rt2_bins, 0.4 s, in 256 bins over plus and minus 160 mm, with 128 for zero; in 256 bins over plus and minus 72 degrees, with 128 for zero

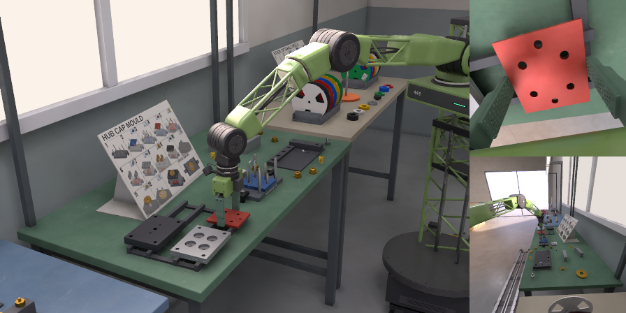R 1149 140 32, 0 0 -100, -80 -59 0, 92. Base. Camera 1795 1404 788, -44 -82 -37, -88 47 -2

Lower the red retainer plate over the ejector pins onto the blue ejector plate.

0 128 128 180 128 128 128 62 128 128 128
